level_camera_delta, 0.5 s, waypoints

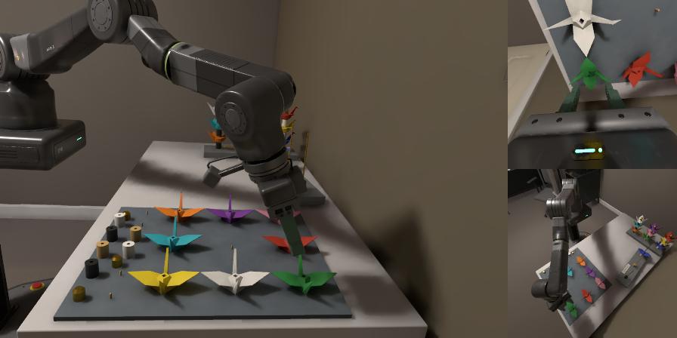R 84 281 522, 39 92 5, -10 -1 99, 48. Base. Camera 381, 2 31 95, 100 -7 0

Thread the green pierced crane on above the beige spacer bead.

R501509495500500500500 B500500500
